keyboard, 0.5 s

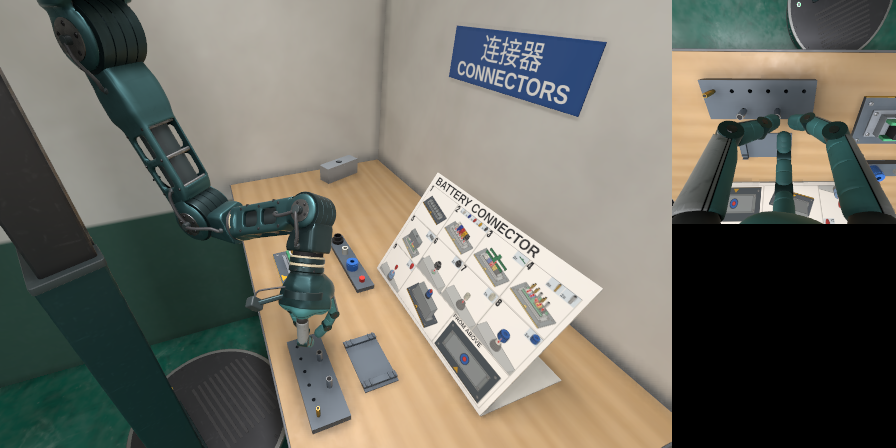R -60 543 422, 0 100 1, 17 -1 99, 13, tips 0 -15 153, 13 7 152, -13 7 152. Base. Camera 1432, -1 56 83, 100 2 0

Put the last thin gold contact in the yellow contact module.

> d14 f19 s102 e13 x1
